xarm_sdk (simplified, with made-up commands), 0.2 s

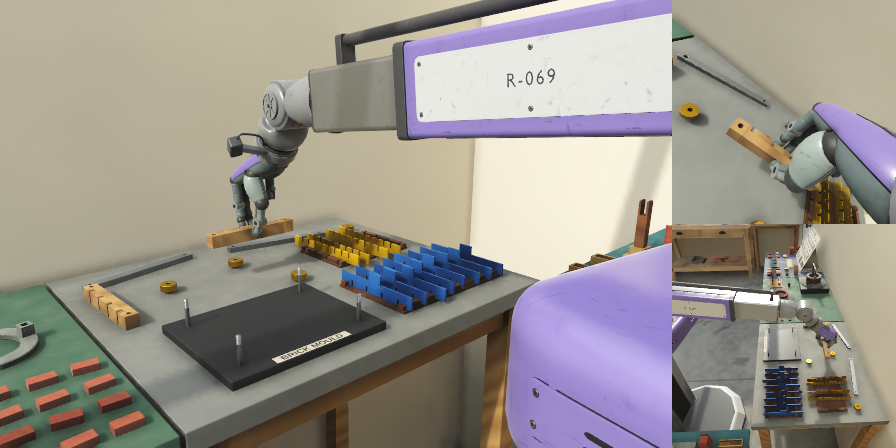R 779 94 79, 0 0 -100, 99 11 0, 16, tips 15 32 121, 24 62 123, 6 63 123, -8 29 65, -17 31 56. Base. Camera -74 434 337, 83 -49 -27, -51 -86 -1
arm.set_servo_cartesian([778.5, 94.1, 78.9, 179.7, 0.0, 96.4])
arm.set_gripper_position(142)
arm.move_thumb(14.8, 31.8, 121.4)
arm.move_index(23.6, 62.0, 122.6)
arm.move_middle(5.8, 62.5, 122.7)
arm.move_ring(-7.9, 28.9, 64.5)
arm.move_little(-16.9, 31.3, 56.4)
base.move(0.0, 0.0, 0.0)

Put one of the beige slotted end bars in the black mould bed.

arm.set_servo_cartesian([760.9, 105.4, 79.1, 179.6, 0.1, 90.1])
arm.set_gripper_position(7)
arm.move_thumb(16.4, 43.7, 117.4)
arm.move_index(22.5, 55.2, 121.2)
arm.move_middle(6.0, 57.4, 120.8)
arm.move_ring(-8.6, 29.4, 63.2)
arm.move_little(-16.5, 31.4, 56.8)
